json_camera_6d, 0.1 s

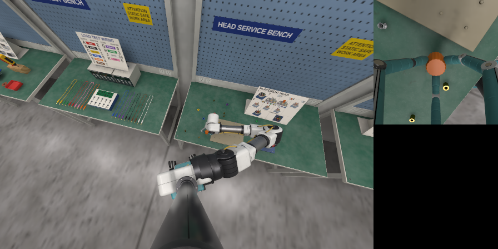R 192 68 1177, 0 36 93, -30 89 -34, 29, tips 0 -21 198, 18 11 199, -18 11 199. Base. Camera 1179, 0 -36 -93
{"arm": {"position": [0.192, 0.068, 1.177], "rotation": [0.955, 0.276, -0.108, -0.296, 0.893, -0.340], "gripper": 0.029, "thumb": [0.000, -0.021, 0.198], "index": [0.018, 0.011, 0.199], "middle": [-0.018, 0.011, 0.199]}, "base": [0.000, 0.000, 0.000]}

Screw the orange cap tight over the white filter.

{"arm": {"position": [0.242, 0.056, 1.139], "rotation": [0.945, 0.303, -0.119, -0.326, 0.882, -0.341], "gripper": 0.014, "thumb": [0.000, -0.006, 0.194], "index": [-0.003, -0.002, 0.191], "middle": [0.003, -0.002, 0.191]}, "base": [0.000, 0.000, 0.000]}
